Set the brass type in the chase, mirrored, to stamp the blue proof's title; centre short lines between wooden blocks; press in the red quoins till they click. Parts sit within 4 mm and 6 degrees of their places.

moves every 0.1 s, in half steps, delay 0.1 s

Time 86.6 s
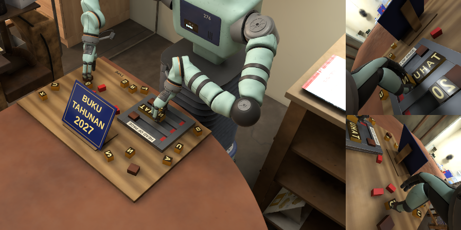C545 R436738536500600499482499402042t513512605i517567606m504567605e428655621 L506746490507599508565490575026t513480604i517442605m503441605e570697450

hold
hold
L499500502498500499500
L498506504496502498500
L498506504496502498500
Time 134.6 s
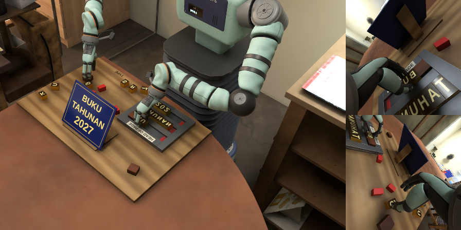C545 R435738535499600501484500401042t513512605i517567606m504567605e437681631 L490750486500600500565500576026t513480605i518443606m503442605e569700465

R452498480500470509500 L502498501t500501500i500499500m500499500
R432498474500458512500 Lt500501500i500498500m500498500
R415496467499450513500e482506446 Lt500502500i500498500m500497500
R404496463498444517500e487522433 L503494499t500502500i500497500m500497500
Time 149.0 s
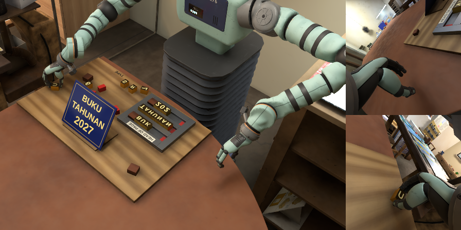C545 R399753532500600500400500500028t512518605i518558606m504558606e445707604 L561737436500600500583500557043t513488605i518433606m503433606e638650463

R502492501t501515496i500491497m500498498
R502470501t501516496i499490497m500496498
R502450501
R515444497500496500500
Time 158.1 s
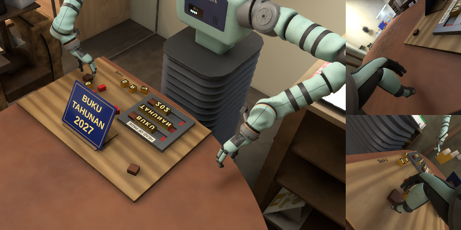C545 R429748550500600500586500448043t512511604i517567605m504567605e430673621 L561737436500600500582500557043t513488605i518433606m503433606e638650463

R505526496
R503518499i500495500
Rt500505500i500494500m500495500
R502498501t500504500i500494500m500496500
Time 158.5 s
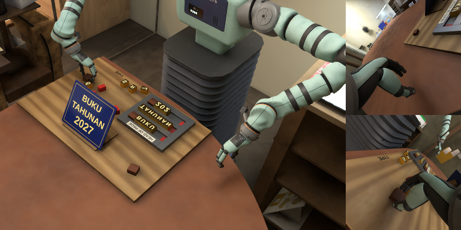C545 R430753549500600500585500447032t512517605i517561606m504562605e431676620 L561737436500600500583500557043t513488605i518433606m503433606e638650463

Rt500504500i500494500m500496500
Rt500499500i500499500m500496500
Rm500495501
Rt501505499i500496499m499500500
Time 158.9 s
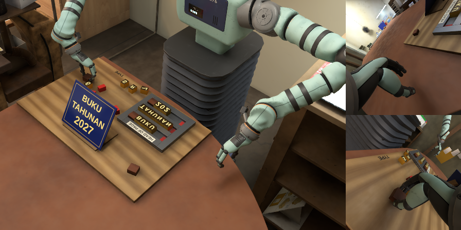C545 R430753549500600500585500447028t512517605i517558606m504558605e431676620 L561737436500600500582500557043t513488605i518433606m503433606e638650463

R501492503t501512498i500492498m500499499
R501470503t501517496i500490497m500498498
R503450499501502503500
R513446489502508501500i500490498m500496499
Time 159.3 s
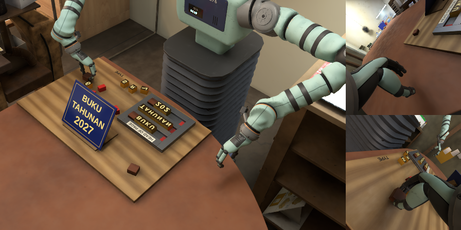C545 R430747549499600500585501447025t512520604i518557605m503558605e430672621 L561737436500600500583500557043t513488605i518433606m503433606e638650463

R527452476500516500500
R544470458500528500500i499489497
R559490443502538501500
R571498429502548501500
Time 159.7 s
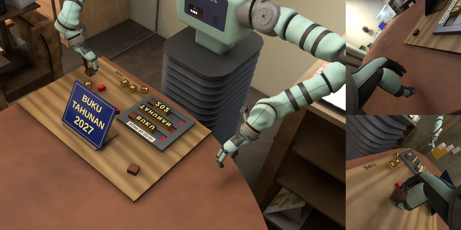C545 R437741542499600501575502434025t512520604i518557606m503558605e430669620 L561737436500600500582500557043t513488605i518433606m503433606e638650463

R580498421501554503500
R587496417501554503500
R588496414502554501500
R588496414502556501500
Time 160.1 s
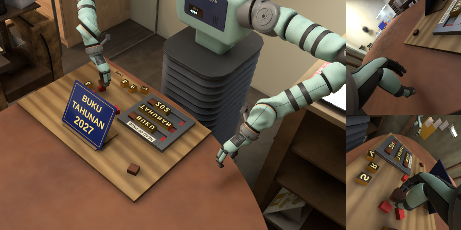C545 R454741525498600505543505410025t512520604i517557605m503558605e428673608 L561737436500600500582500557043t513488605i518433606m503433606e638650463

R587496413502556501500
R585496412500558500500
R582498413501558503500
R584498414501558503500
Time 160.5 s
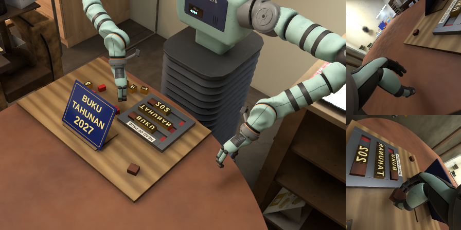C545 R473741505501600507501507400025t512520604i517557605m503558605e435689585 L561738436500600500582500557043t513488605i518433606m503433606e638650463

R586496415502558501500
R586496415503556499500
R585498417503554499500
R572498428502548501500
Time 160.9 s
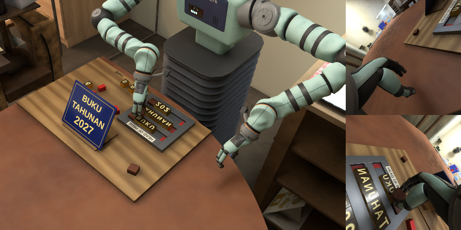C545 R492741486505600508459510409025t512520604i517557605m503558605e454698558 L561738435500600500582500557043t513488605i518433606m503433606e638650463

R559498443502540501500e585502424
R542506461500528500500
R526516478499518502500
R512524491
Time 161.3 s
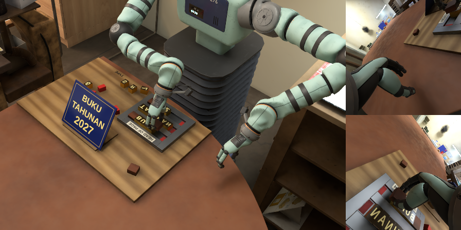C545 R504742474507599508437511423025t512520604i517557605m503558605e469698546 L561738435500600500582500557043t513488605i518433606m503433606e638650463

R503526499500502500500
R498514504
R500502504
hold
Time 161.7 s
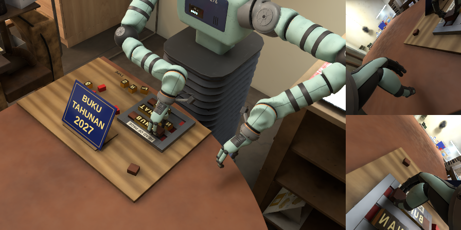C545 R505747473507599508435511425025t512520604i517557605m503558605e470700546 L561738435500600500583500557043t513488605i518433606m503433606e638650463

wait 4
Rt502514497m500495498
hold
hold
R498498504
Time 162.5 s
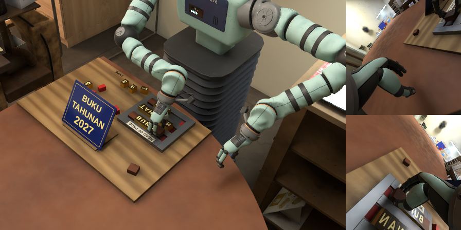C545 R505747473507599508435511425025t512519604i517557605m503558605e470700546 L561738435500600500583500557043t513488605i518433606m503433606e638650463

R495502504497502501500
R495506504495502502500
R496504503
R496502500497500501500
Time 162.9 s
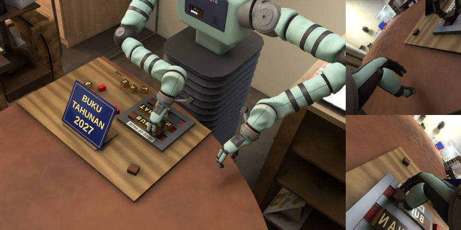C545 R504748473506600506434508425025t512519604i517557605m503558605e470700547 L561738435500600500583500557043t513488605i518433606m503433606e638650463

R498502504494500503500
R501506507491500509500
R501506507490500510500
R501502507491500509500
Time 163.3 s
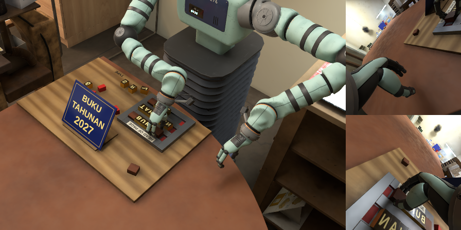C545 R504750474502600501434502425025t512519605i517556605m503557605e470702549 L561738435500600500582500557043t513488605i518433606m503433606e638650463

R499500506
hold
hold
R500498504t500510498i500494498m500498499
R500500504t500502500i500499500m500499500
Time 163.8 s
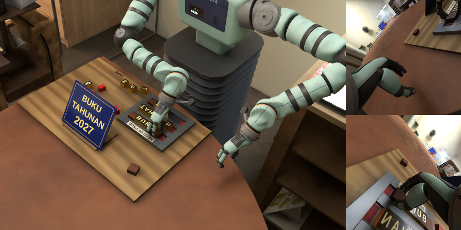C545 R504750474499600498434498425025t512519605i517556605m503557605e469702549 L561738435500600500582500557043t513488605i518433606m503433606e638650463

Rt500499500i500501500m500501500
Rt500498500i500501500m500501500
R499496502t500498500i500502500m500502500
R499494502t500498500i500502500m500503500
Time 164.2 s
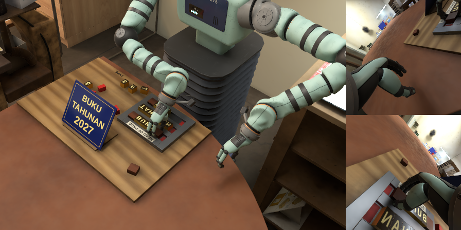C545 R504751474499600498434498425029t513517605i517558605m503559605e470702549 L561738435500600500583500556043t513488605i518433606m503433606e638650463

R501488503t500494500i500508500m500507500
R501482503t500495500m500507500
R501476503i500506500e497490494
R498472504e494490494
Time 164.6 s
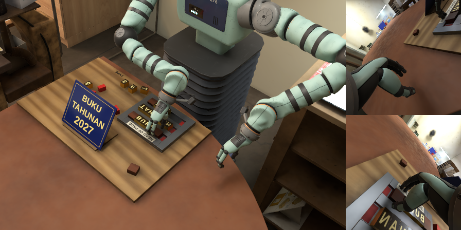C545 R504747474499600498434498425042t512512605i517566605m503566605e469702549 L561737435500600500583500557043t513488605i518433606m503433606e638650463

R486474513500506500500e491498504
R470482525500514500500e484506516
R448490540500522500500e475516532
R430496557500530500500e471524548
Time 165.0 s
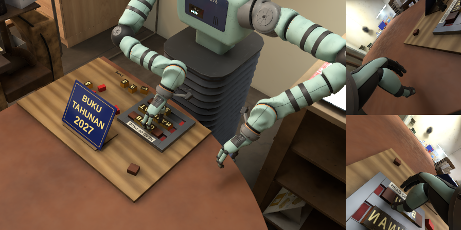C545 R495744481499600498425498434042t512512605i517566605m503567605e465703553 L561738435500600500583500556043t513488605i518433606m503433606e638650463

R414496569500538500500e469528561
R404496575502544501500e470528568
R400498578502544501500e475528571
R399500579502544501500e478526573
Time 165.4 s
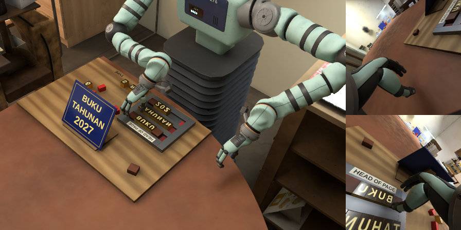C545 R477743494499600498410499457042t512512605i517566605m503567605e458709568 L561738436500600500583500556043t513488605i518433606m503433606e638650463

R399500579503546499500e482522570
R398498578503546499500e486518567
R398498578502544501500e491514566
R403500577502544501500e511526563
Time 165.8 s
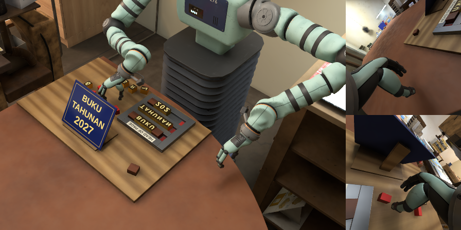C545 R454744511500600500401500490042t512511605i517566605m503567605e454713584 L561737435500600500583500556043t513488605i518433606m503433606e638650463

R415502567500538500500e532536550
R430508557502532501500e537534536
R449520543501524503500e525522525
R469526527501514503500e513510518
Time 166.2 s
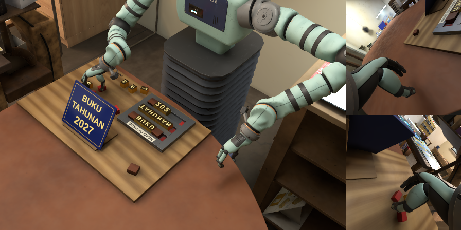C545 R439746523500600500401500514042t512511605i517566605m503567605e460720593 L561738436500600500582500557043t513488605i518433606m503433606e638650463

R485518515502506501500e505504507
hold
hold
hold
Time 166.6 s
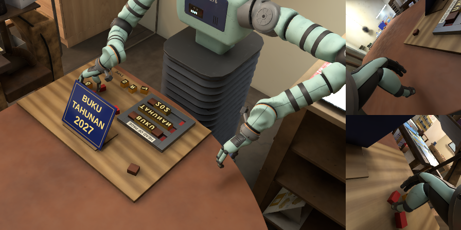C545 R437749525500600500401500517042t512511605i517566605m503567605e461720594 L561738435500600500583500557043t513488605i518433606m503433606e638650463

hold
hold
R502498501
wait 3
R499512502497502501500t500507500i500495500m500495500
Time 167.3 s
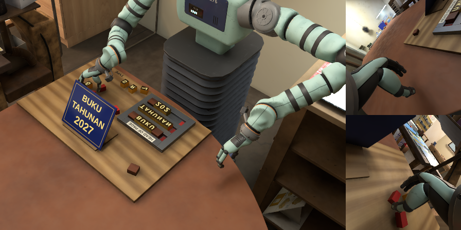C545 R437749525500600500401500516042t512511605i517566605m503567605e461720594 L561738435500600500583500557043t513488605i518433606m503433606e638650463

R497522501
R497516501i500495500
Rt500505500i500494500m500495500
Rt500505500i500494500m500496500
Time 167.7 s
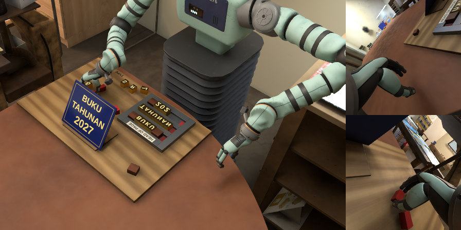C545 R436752524500600500402500517030t513518605i517561605m503561605e460720595 L561738435500600500582500557043t513488605i518433606m503433606e638650463

Rt500505500i500494500m500496500
R501498503t500500499i500499500m500495501
Rt501505499i500497499m500499500
Rt501511497i500493498m500498499
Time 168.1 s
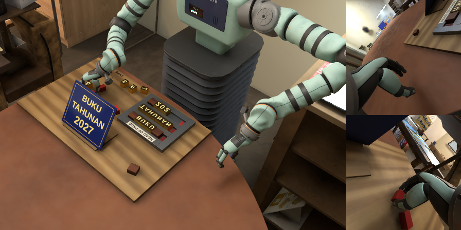C545 R436752524500600499402500517027t513519605i517558606m503558606e460720595 L561738435500600500582500557043t513488605i518433606m503433606e638650463

R502492501t501516496i500490497m501498498
R502470501m501497498
R502450501m500496499
R513448493500494500500
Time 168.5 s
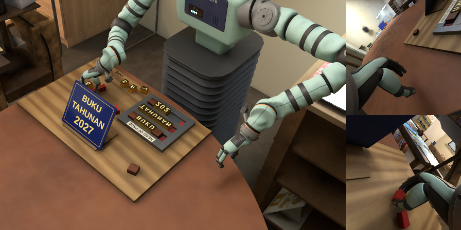C545 R437747524500600499402500517025t512520604i518558605m504559605e462721593 L561738435500600500583500557043t513488605i518433606m503433606e638650463

R528456483501488498500t502514497
R548474467501482498500
R565490452499474497500
R578496440499466497500e502494462
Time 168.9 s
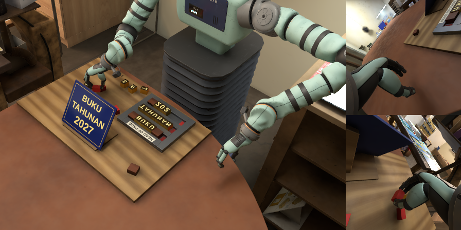C545 R447741517501600500400501503025t513520604i518558605m503559605e468723587 L561738435500600500582500557043t513488605i518433606m503433606e638650463

R589498435500462496500e499488456
R591498434500462496500e500484450
R592496432500462496500e500480445
R592496432500462496500e499476440
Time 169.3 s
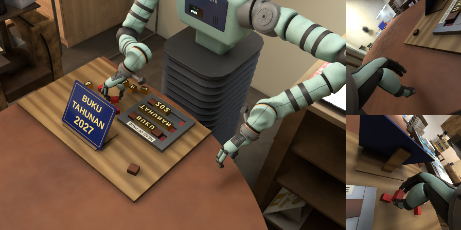C545 R467741502503600501403504474025t513520604i518558605m503559605e469720576 L561738435500600500582500557043t513488605i518433606m503433606e638650463

R590498431500462496500e501472436
R590498431501462494500e504468434
R592496432501462494500e510462432
R593496430500462496500e515458431
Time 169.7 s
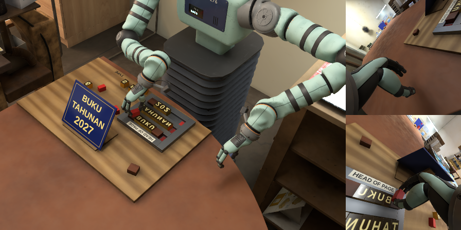C545 R488741486505600505415507448025t513520604i518558605m503559605e471713561 L561738435500600500582500557043t513488605i518433606m503433606e638650463

R589496433500462496500e521458432
R578496440500466496500e524462440
R565498452500474496500e523466453
R545506468500482496500
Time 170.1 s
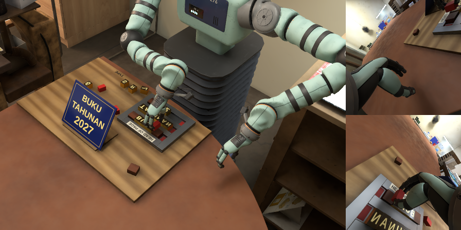C545 R505741472506600508431509429025t513520604i518558605m503559605e477705548 L561738435500600500582500557043t513488605i518433606m503433606e638650463

R527512480499488497500
R511510492
R503502499498498499500
hold
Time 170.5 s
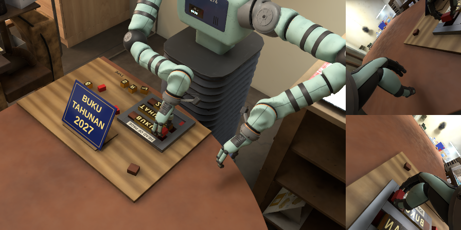C545 R509744470506599508435510425025t513520604i518558605m503559605e479704546 L561738435500600500583500557043t513488605i518433606m503433606e638650463

hold
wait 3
R501498503501500503500
R501500503502500505500m501495498
R499504502
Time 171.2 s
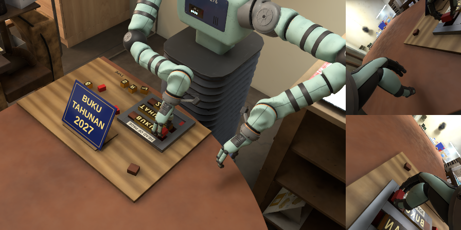C545 R509744470505600508435510425025t513520604i518558605m503559605e479703545 L561738435500600500582500557043t513488605i518433606m503433606e638650463

R499508502
R501508503
R501506503
R498508504
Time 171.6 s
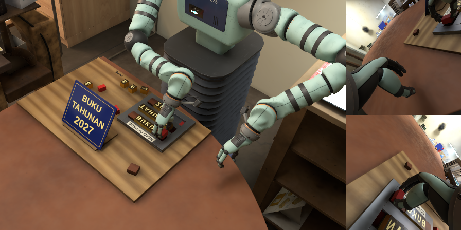C545 R509746469504600509435509425025t513520604i518558605m504558605e479704545 L561738435500600500582500557043t513488605i518433606m503433606e638650463

R498508504
R499504502
R500500500497500501500
R503500504491500509500
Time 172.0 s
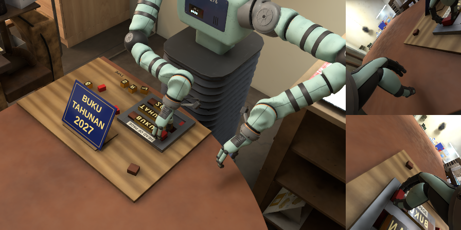C545 R509748469504600508435509425025t513520605i518558605m504558605e479704546 L561738435500600500583500557043t513488605i518433606m503433606e638650463

R504502509486500513500
R502504508489500508500
R500506504
hold
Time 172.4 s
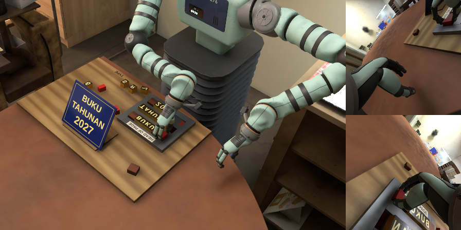C545 R509750470498600501434499425025t513520605i518558605m504558605e479706547 L561738436500600500583500557043t513488605i518433606m503433606e638650463

hold
hold
R501496503
hold
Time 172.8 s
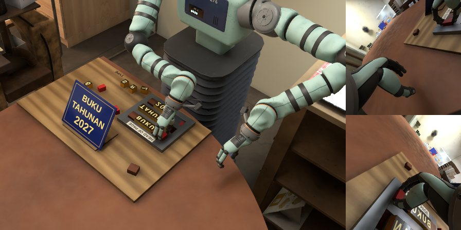C545 R509750470498600501434499425025t513520605i518558605m504558605e479706547 L561738435500600500583500557043t513488605i518433606m503433606e638650463

hold
R500496504
hold
hold
Rt502513497i499492498m500496499
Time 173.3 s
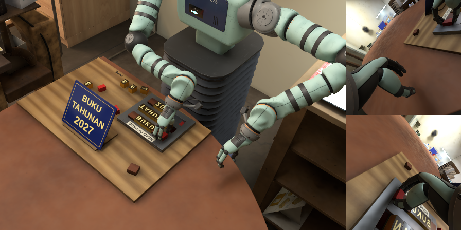C545 R509750470498600501434499425025t513520605i518558605m504558605e479706547 L561738435500600500583500557043t513488605i518433606m503433606e638650463

R499498502t501506499i500496499m500498499
Rt500499500i500501500m500501500
hold
R501494503t500498500i500502500m500502500
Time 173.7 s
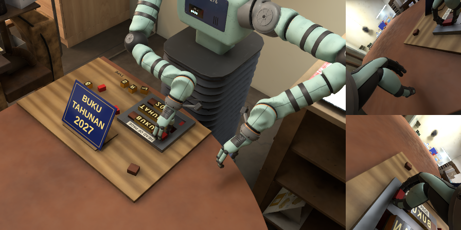C545 R509750470498600501434499425028t513519605i518559605m504559605e479706547 L561738435500600500583500557043t513488605i518433606m503433606e638650463

Rt500498500i500502500m500502500
R500490504t500496500i500504500m500504500
R500484504t500495500i500505500m500505500
R499476502
